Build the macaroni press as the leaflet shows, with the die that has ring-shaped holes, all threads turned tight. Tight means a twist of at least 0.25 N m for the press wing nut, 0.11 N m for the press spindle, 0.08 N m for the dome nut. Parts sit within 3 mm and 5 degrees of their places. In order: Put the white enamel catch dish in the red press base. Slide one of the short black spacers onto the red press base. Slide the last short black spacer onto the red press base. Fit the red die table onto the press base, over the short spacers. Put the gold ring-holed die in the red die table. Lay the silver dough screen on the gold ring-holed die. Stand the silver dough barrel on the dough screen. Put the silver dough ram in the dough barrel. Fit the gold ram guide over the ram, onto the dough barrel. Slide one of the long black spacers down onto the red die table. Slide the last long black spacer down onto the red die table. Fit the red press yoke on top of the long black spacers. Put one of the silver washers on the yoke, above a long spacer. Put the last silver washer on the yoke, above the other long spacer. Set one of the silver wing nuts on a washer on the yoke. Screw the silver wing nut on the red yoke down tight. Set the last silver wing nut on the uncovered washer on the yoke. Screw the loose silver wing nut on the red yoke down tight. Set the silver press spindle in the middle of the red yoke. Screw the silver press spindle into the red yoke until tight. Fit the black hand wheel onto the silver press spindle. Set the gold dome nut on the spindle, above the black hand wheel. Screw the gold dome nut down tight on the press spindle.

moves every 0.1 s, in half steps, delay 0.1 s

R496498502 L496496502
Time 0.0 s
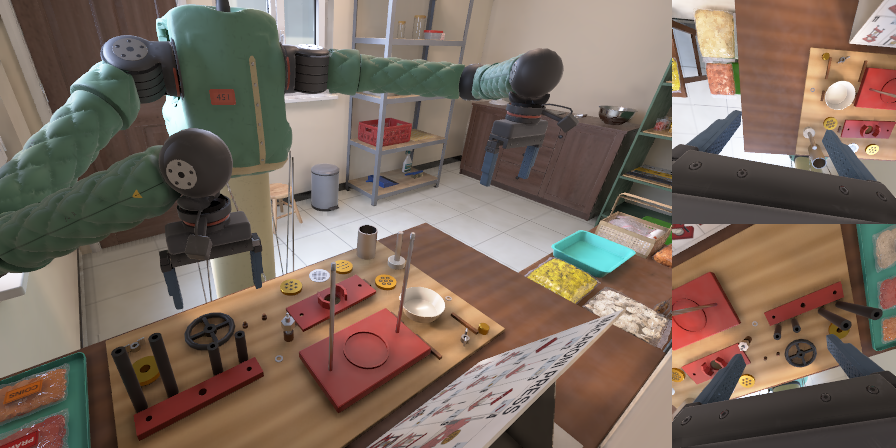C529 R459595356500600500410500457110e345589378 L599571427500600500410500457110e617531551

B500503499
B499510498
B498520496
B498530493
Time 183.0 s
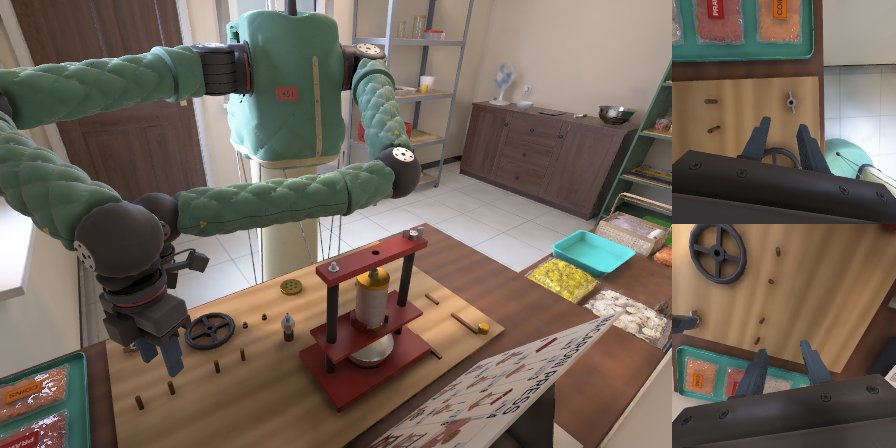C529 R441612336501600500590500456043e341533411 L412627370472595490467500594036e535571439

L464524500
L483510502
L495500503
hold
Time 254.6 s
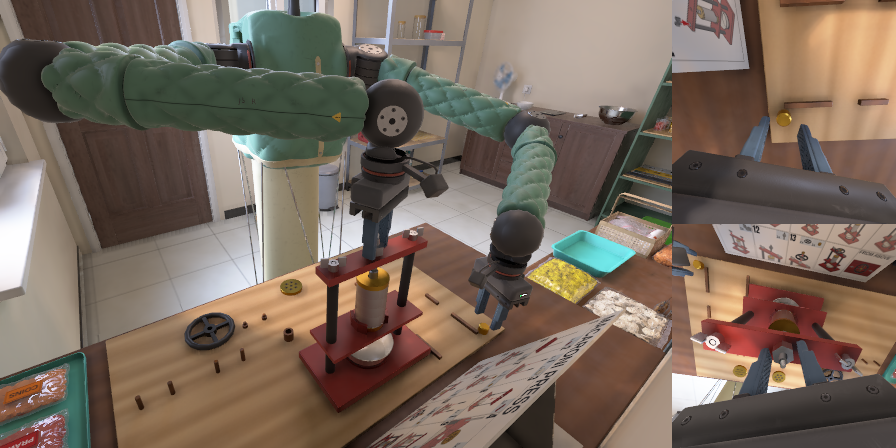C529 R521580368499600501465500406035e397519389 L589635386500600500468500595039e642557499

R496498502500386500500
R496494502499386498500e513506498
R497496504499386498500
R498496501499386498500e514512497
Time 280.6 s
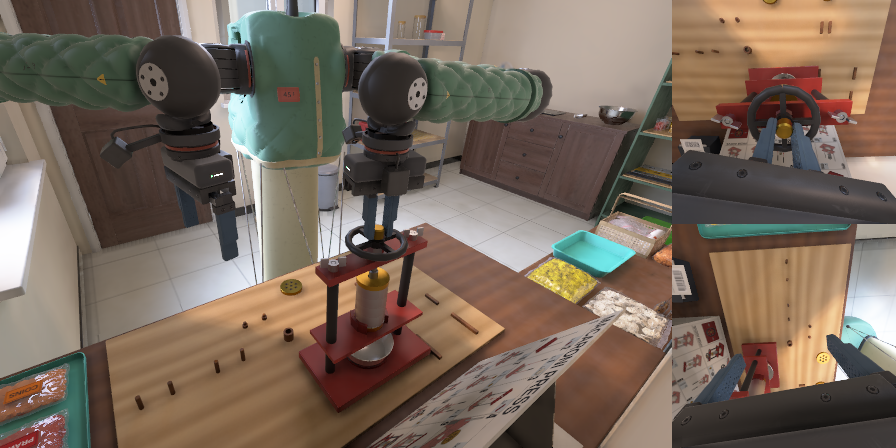C529 R458569357500600500430500572110e343514410 L522572368500600500599500513021e611527458

L499500507502610499500
L499498507502578499500
L499500507502544499510
L501500506500518500500
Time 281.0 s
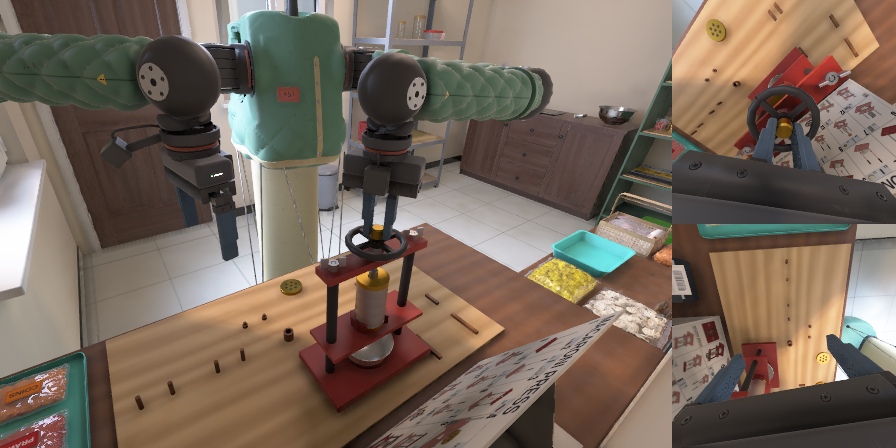C529 R458569357500600500430500572110e343515410 L522572368500600500590500456021e610527458

hold
L501498506
hold
hold
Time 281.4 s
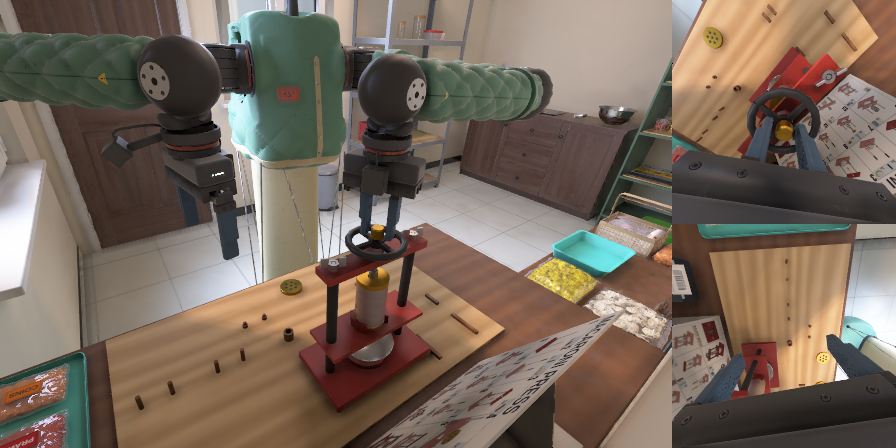C529 R458569357500600500430500572110e343515410 L522573368500600500589500454031e611527458

hold
hold
hold
L502496504500454500500
L502496504500408500500e486506489
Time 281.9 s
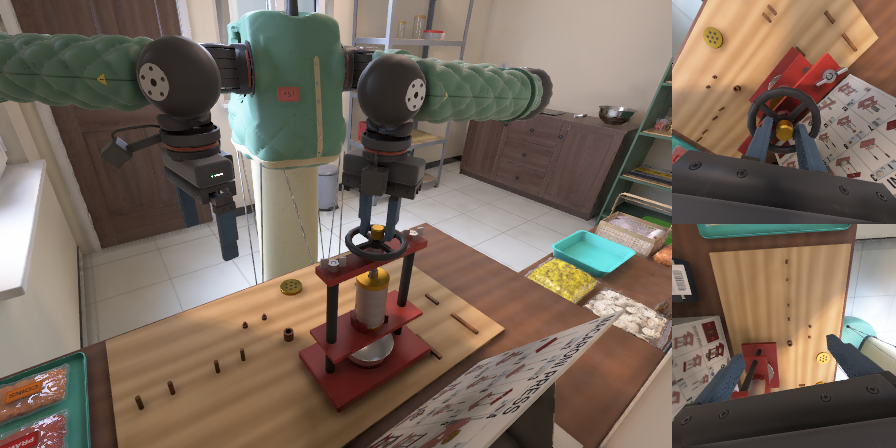C529 R458569357500600500430500572110e343515410 L522573368500600500590500457031e610527458

L501498502500386500500
L499496503500386500500e490510494
L500498504500384500500
L502496504500384500500e489504492
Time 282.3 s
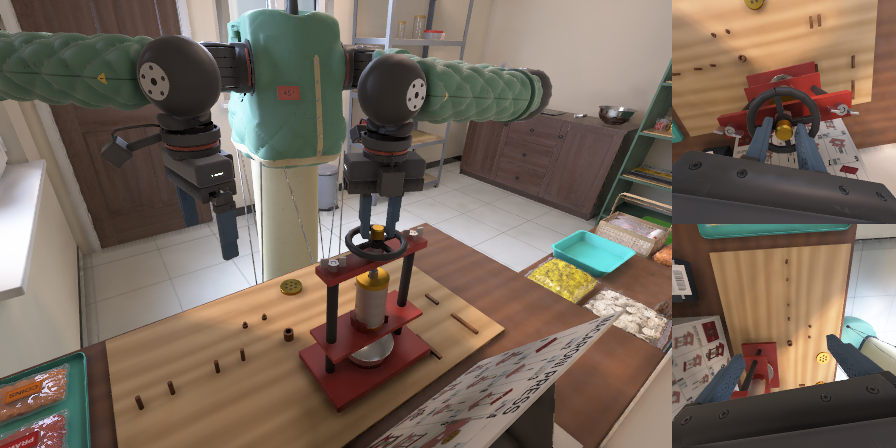C529 R458570357500600500430500572110e343515410 L522573368500600500593500537031e610528458

L502498504498386501500
L502496504498384501500
L501496502500386500500e486508489
L501496502500386500500
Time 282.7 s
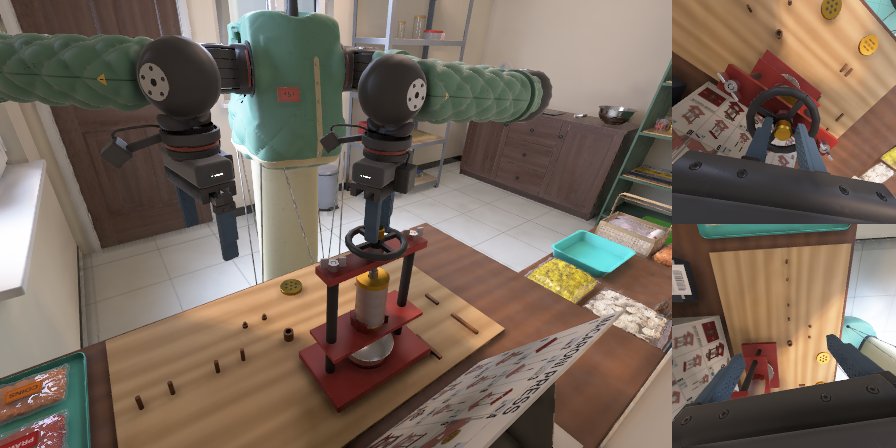C529 R458569357500600500430500572110e343515410 L522573368500600500536500593031e610528458

L501498502500384500500
L502498504500386500500e490512494
L502498504500384500500
L502496504500386500500e490508494
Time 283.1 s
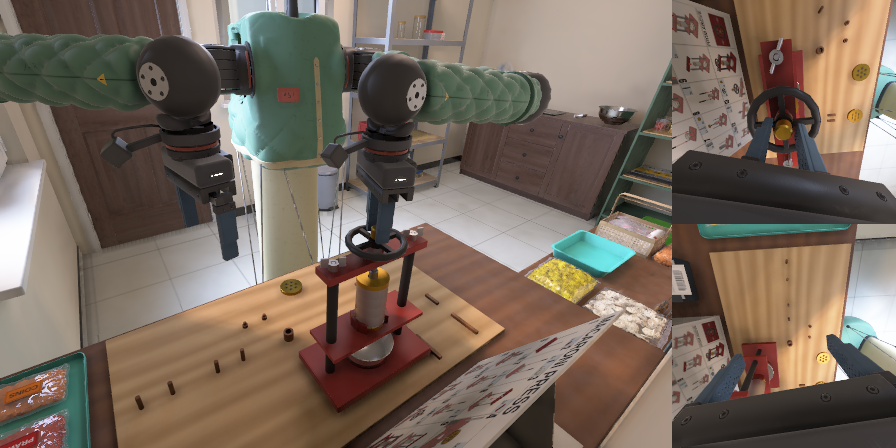C529 R458569357500600500430500572110e343515410 L522573368500600500454500589031e610529458

L500498504500388500500
L501496502500388500500
L502498504500388500500e489508492
L502496504500386500500
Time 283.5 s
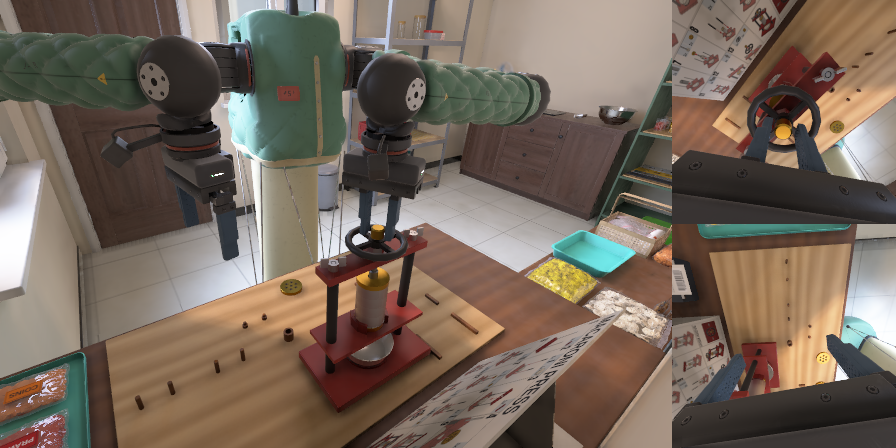C529 R458569357500600500430500572110e343515410 L522573368500600500403500526031e610530458

L502494504500386500500
L499496503500386500500e487510491
L500498504498388501500
L500498504497392499500
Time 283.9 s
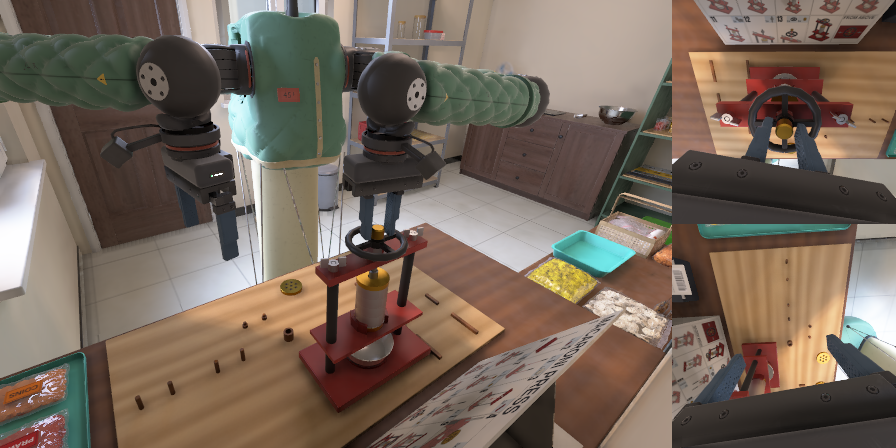C529 R458569357500600500430500572110e343515410 L522573368500600500416501446031e610531458

L502498504500430500500
L501496502500474500500
L501496502500496500500
L502498504500502500469
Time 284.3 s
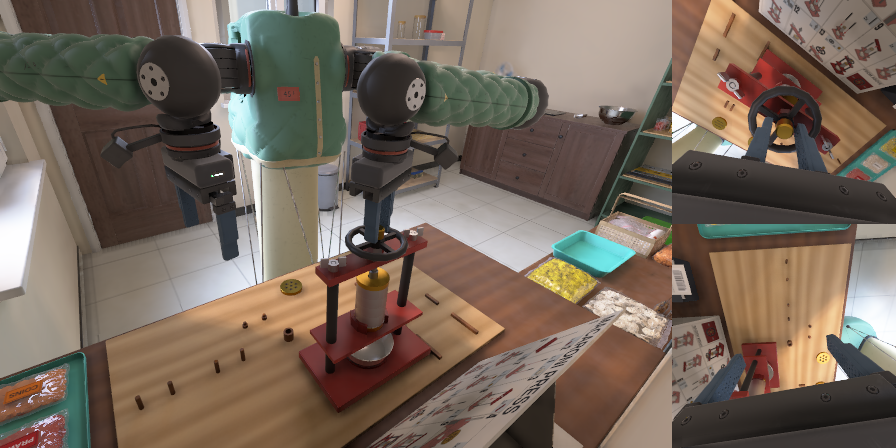C529 R458569357500600500430500572110e343515410 L522573368501600500445500416031e610532458

hold
hold
hold
L502496504500506500500
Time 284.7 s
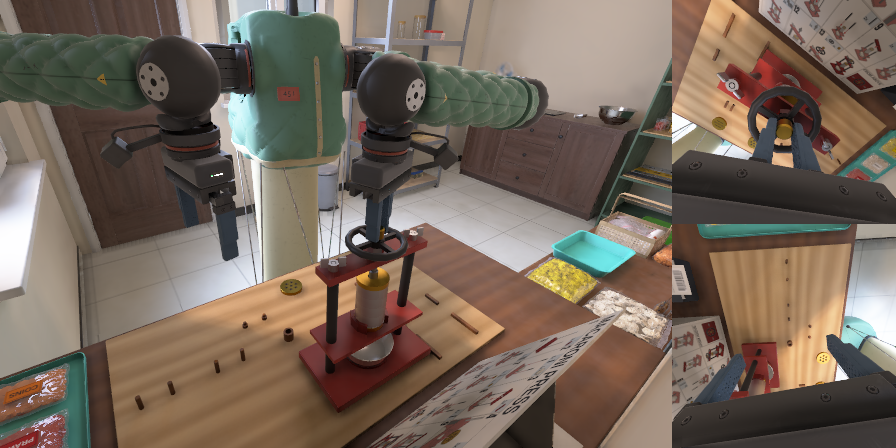C529 R458569357500600500430500572110e343515410 L522573368501600500444501417021e610532458

L502496504500546500500e489498492
L502496504500588500500
L502496504500610500500
L502496504500614500500e489498492
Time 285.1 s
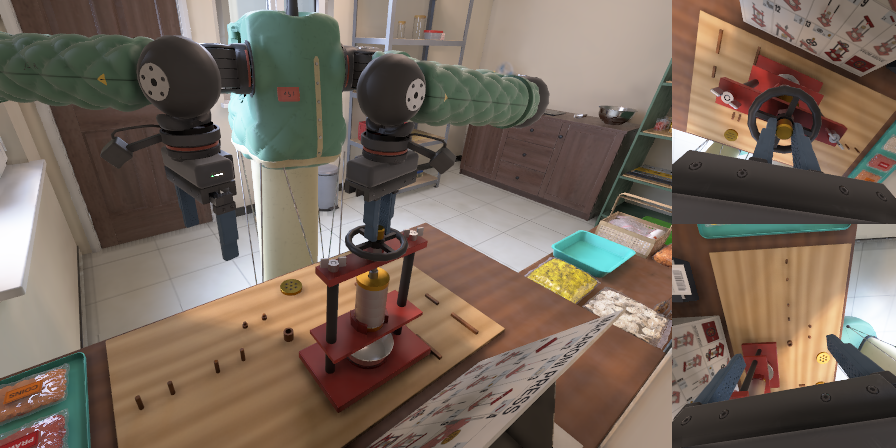C529 R458569357500600500430500572110e343515410 L522573368501600500415501447021e610531458

L500496504500614500500
L500496504500614500500
L500496504500614500500e489500492
L500496504500612500500
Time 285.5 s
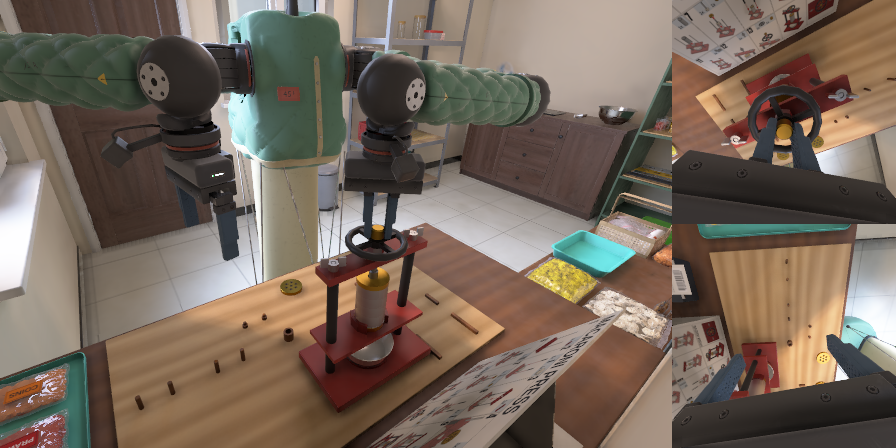C529 R459569357500600500430500572110e343515410 L522573368501600499404501528021e610530458

L500496504502614499500
L500496504502616499500e486502489
L500496504500614500500
L500496504501616502500e489502492
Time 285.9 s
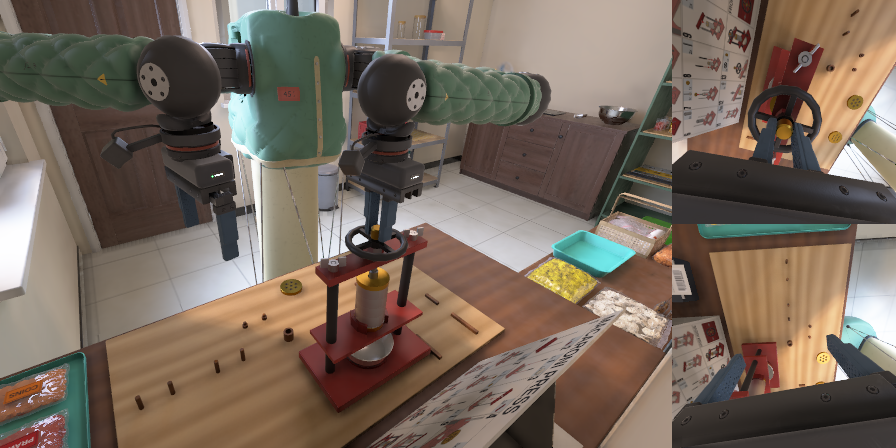C529 R458570357500600500430500572110e343515410 L522573368500600500456501590021e611529459

L498496505502614499500
L498498505500614500500e489500492
L498498505501612502500
L498498505502612499500
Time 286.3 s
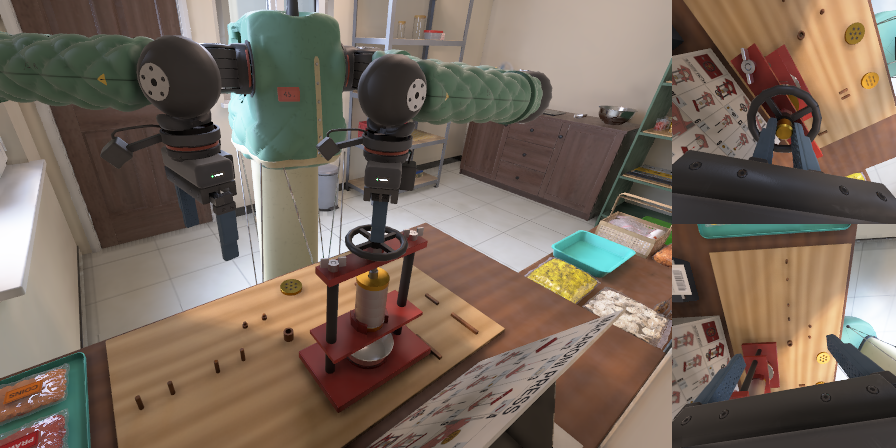C529 R459570357500600500430500572110e343515410 L522573368500600499537501593021e611528458

L498498505502616499500e487506491
L498498505501616502500
L499498507501616502500
L499498507502614499500e489500492
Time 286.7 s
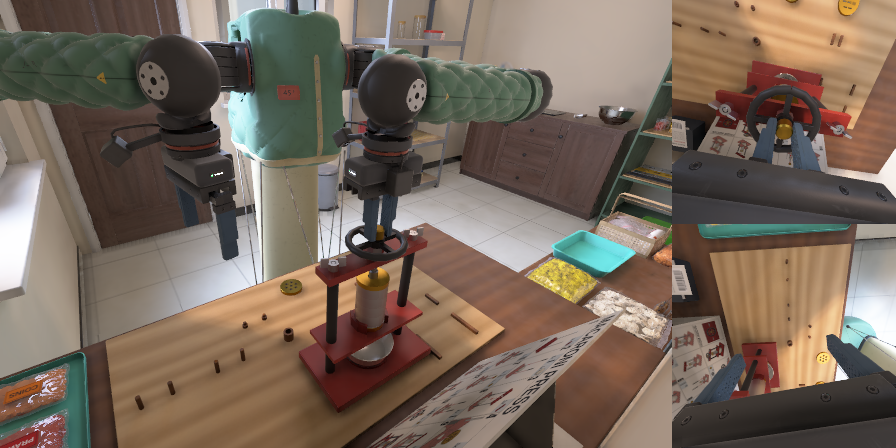C529 R458569357500600500430500572110e343514410 L522573368500600499594500534021e610528458

L499498507502612499500
L499498507502606499510
L501498506502568499500
R502496504
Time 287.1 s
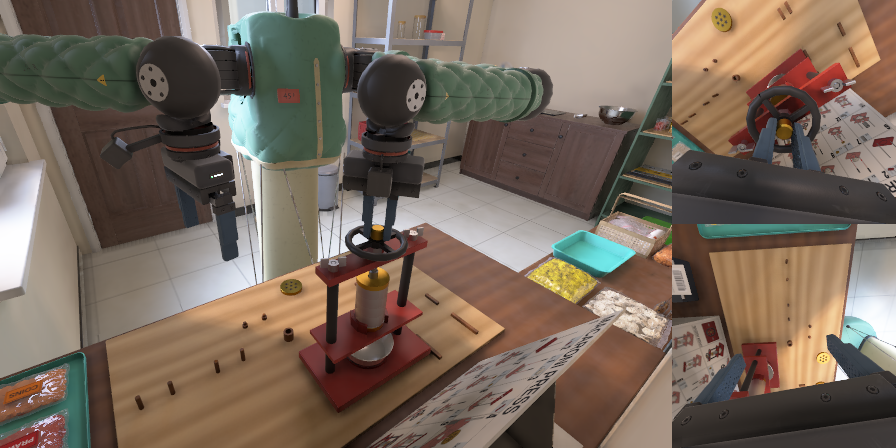C529 R458569357500600500430500572110e343515410 L522573368501600500591499458031e610527458

L502496504501504502500
hold
hold
hold
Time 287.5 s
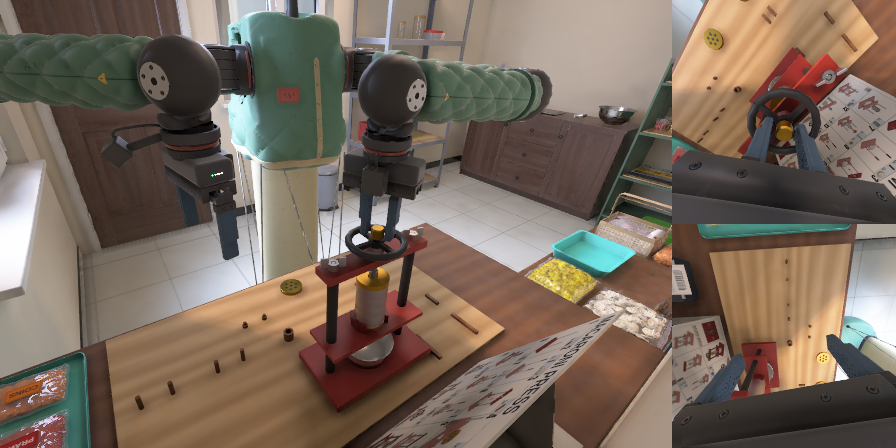C529 R458569357500600500430500572110e343516410 L522573368500600500589500454031e610527458

hold
L499496503500452500500e490504494
L501496502500406500500
L502496504499388498500e490508494
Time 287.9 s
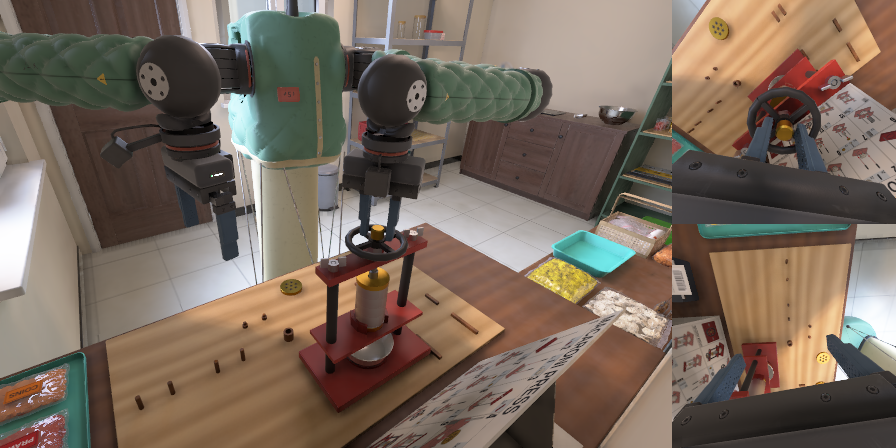C529 R458569357500600500430500572110e343514410 L522572368500600500599500486031e610527458

L500500504499388498500
Re512506492 L501496502500386500500e489506492
L501498502498386501500
L502496504498384501500
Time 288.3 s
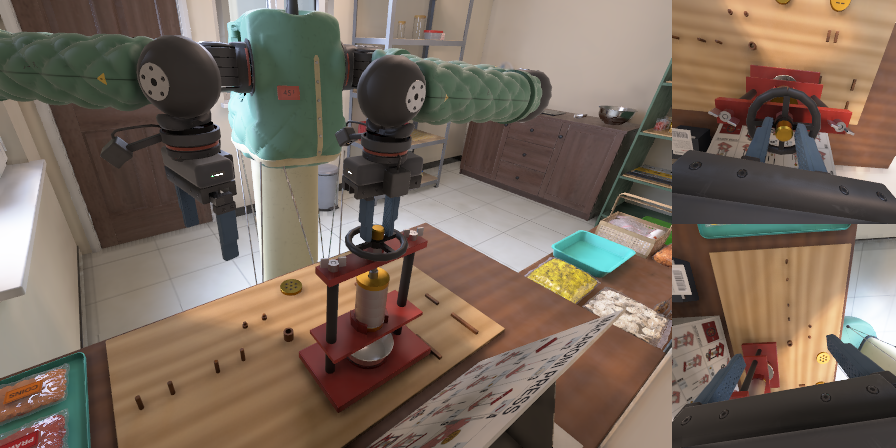C529 R458570357500600500430500572110e343515410 L522573368500600500577500563031e610528458

L500496504500386500500e490510494
L502496504500384500500
L501496502500386500500e486504489
L502498504500386500500
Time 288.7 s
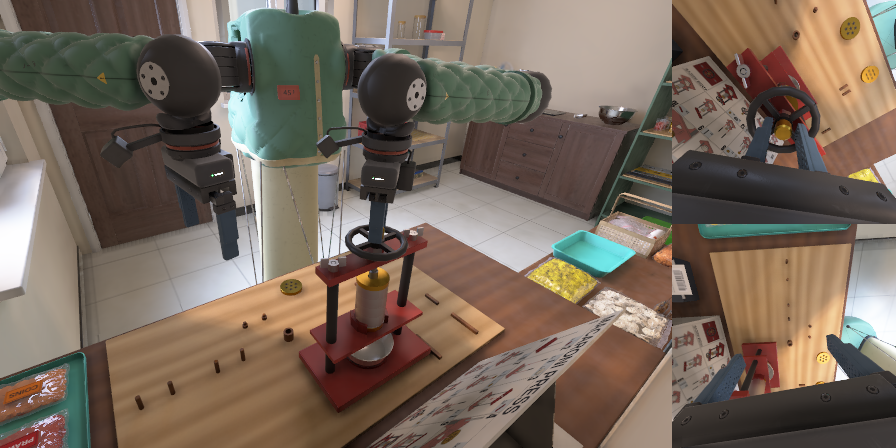C529 R458569357500600500430500572110e343514410 L522573368500600500505500600031e610529458

L502496504500386500500
L502498504500386500500e490512494
L501498502500386500500
L501496502500384500500e486506489
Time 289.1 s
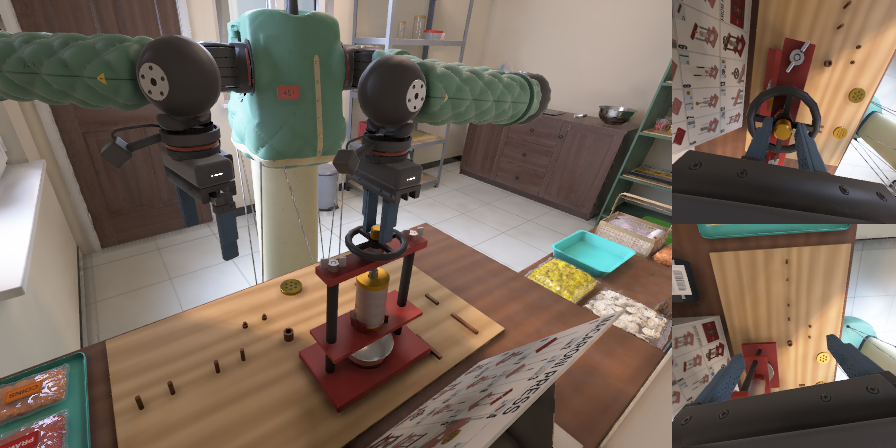C529 R458569357500600500430500572110e343514410 L522573368500600500429500570031e610529458

L500498504500386500500
L502496504500388500500
L502496504500388500500e490510494
L502496504498386501500
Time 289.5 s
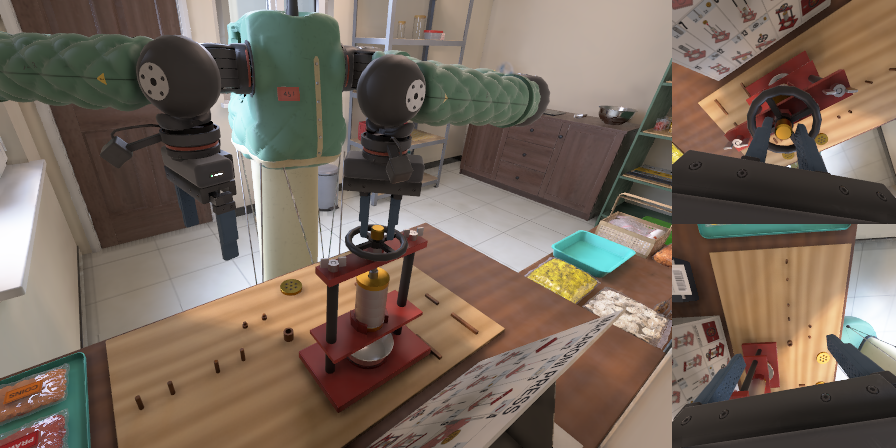C529 R458569357500600500430500572110e343515410 L522573368500600500400501495031e610530458

L500496504498384501500e489506492
L500498504500384500500
L501498502500394500500
L501496502500434500500
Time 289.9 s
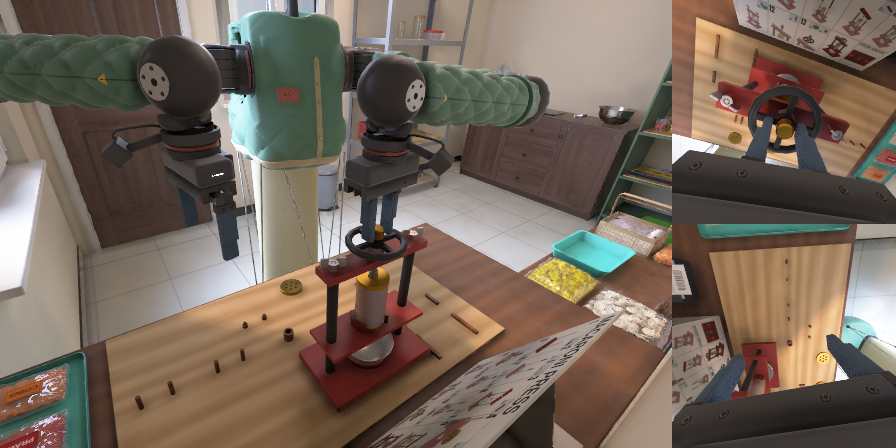C529 R458569357500600500430500572110e343515410 L522573368501600500436501423031e610531458

L502496504500474500500
hold
L502498504500500500469
hold
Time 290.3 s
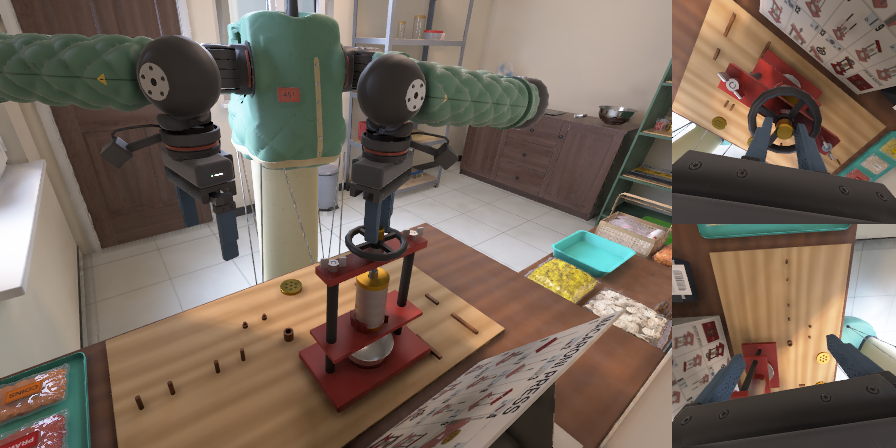C529 R458569357500600500430500572110e343515410 L522573368501600500445501416031e610532458

hold
hold
L500498504498508501500
L500498504500548500500
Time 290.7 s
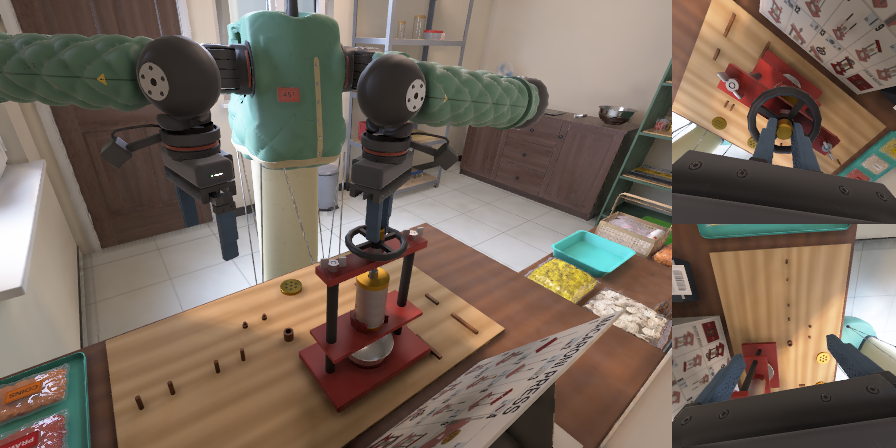C529 R458569357500600500430500572110e343515410 L522573368501600500443500418021e610532458

L500498504500588500500e489496492
L500498504500610500500
L502498504500616500500
L500498504500618500500e489502492
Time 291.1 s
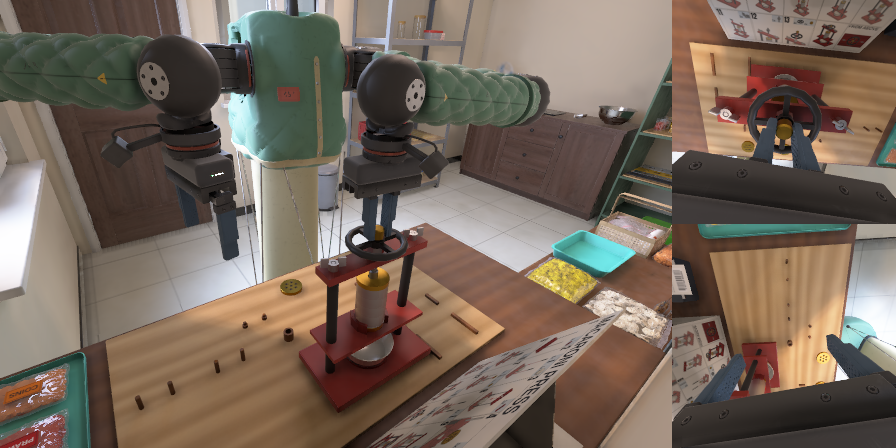C529 R458569357500600500430500572110e343515410 L522573368501600500403501475020e610531458

L500498504500616500500
L500498504502614499500
L500498504502614499500e490502494
L500498504500616500500
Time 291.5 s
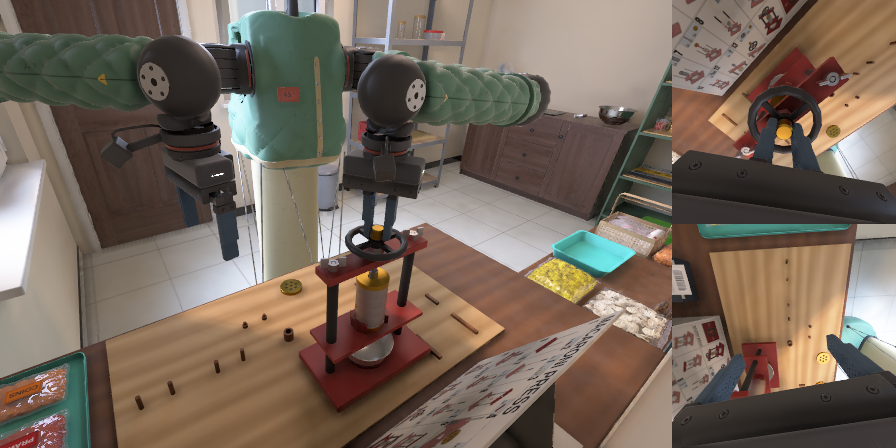C529 R459569357500600500430500572110e343515410 L522573368501600500417501556020e610530458

L500498504500614500500
L500498504502616499500e486500489
L500498504502616499500
L498498505500616500500
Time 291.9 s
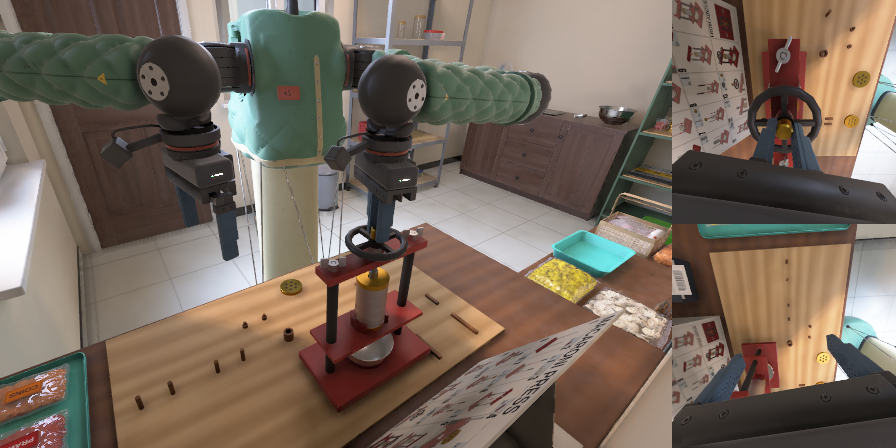C529 R458569357500600500430500572110e343514410 L522573368501600500485500599020e610528458

L498498505501616502500e489504492
L498498505503616501500
L498498505500614500500
L498498505500616500500e489500492
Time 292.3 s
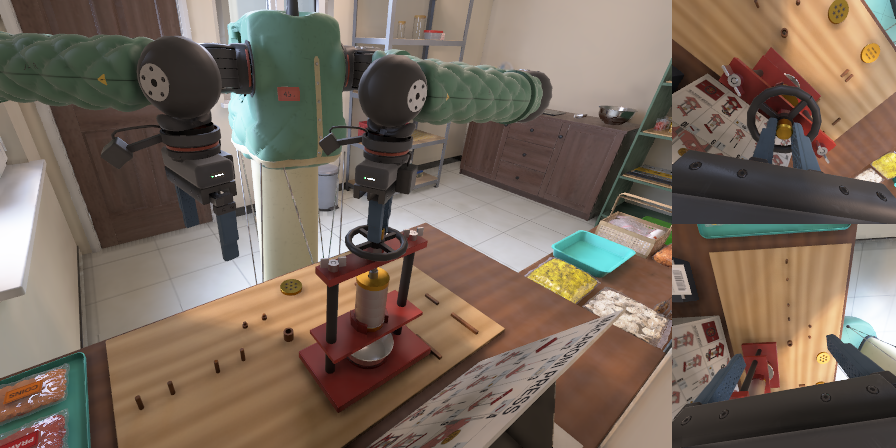C529 R458569357500600500430500572110e343515410 L522573368500600500564500577020e611528458

L498498505502616499500
L499498507502618499500
L499498507500616500500
L501498506500614500500e489504492
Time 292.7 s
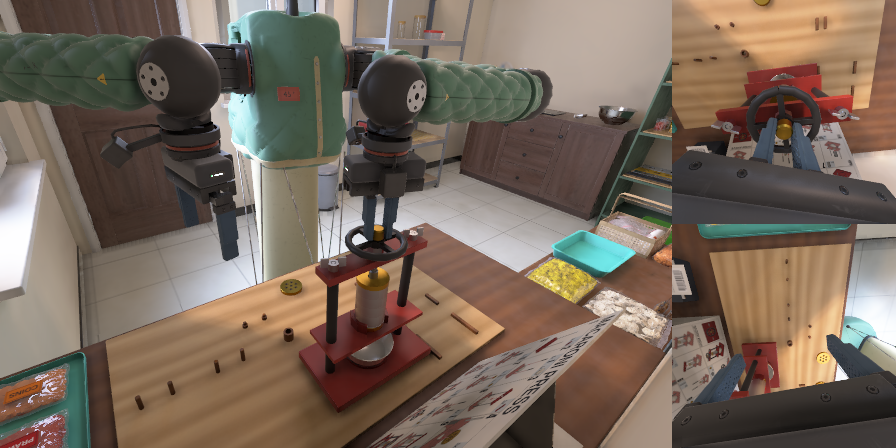C529 R458569357500600500430500572110e343515410 L522573368500600500600500504020e611528458

L501498506502608499511
L501498506502570499500
hold
hold
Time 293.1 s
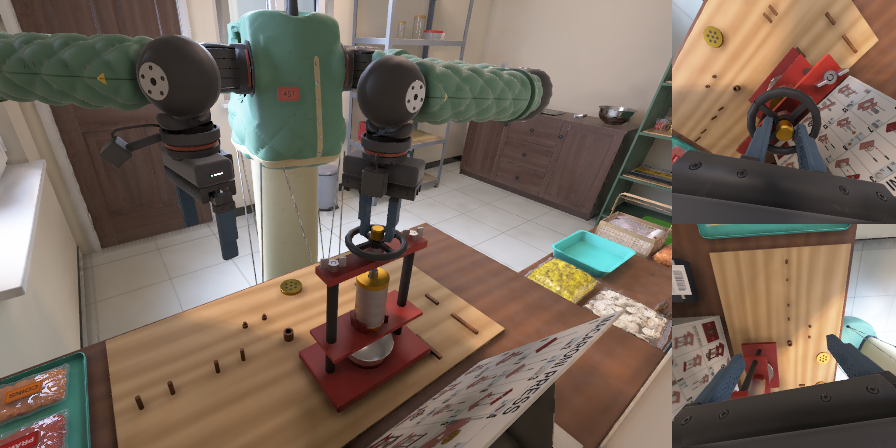C529 R458569357500600500430500572110e343515410 L522573368501600500589500454031e610527458

hold
hold
hold
hold
L500496504498454501500e489506492
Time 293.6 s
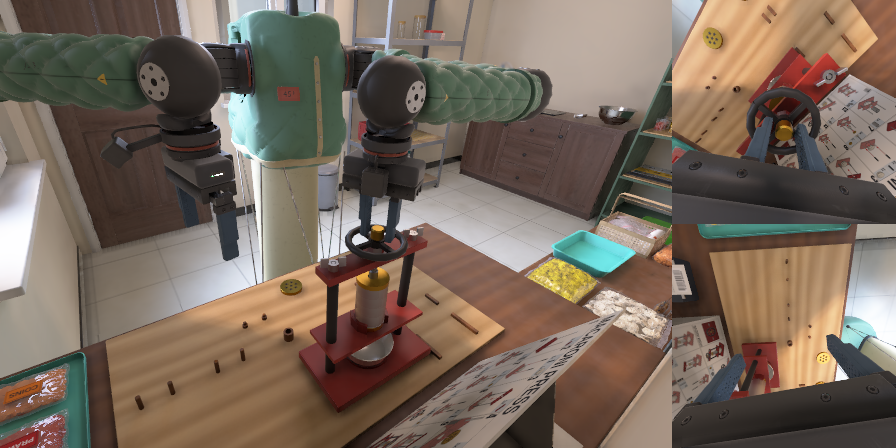C529 R458569357500600500430500572110e343515410 L522573368501600501589500454031e610527458

L500496504498408501500
L501498502500386500500e490510494
L501498502500386500500
L501496502500384500500e490508494
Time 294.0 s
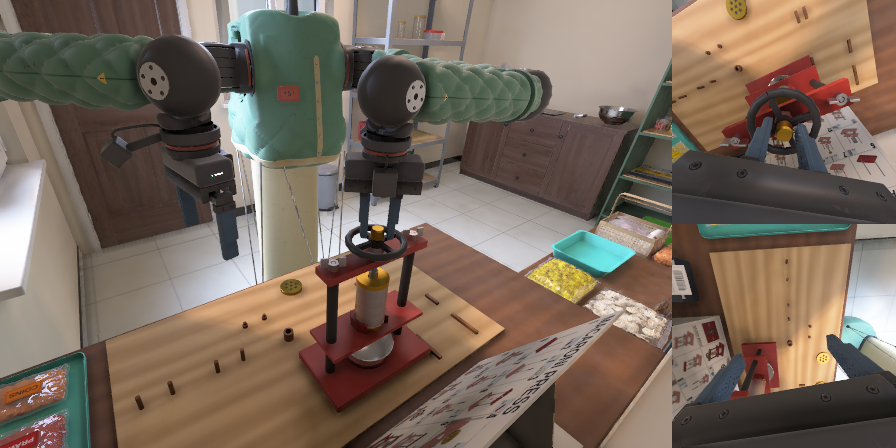C529 R458569357500600500430500572110e343515410 L522573368500600500599500517031e610528458

L502496504500388500500
L502496504500384500500e489504492
L500498504500386500500
L501496502499384498500
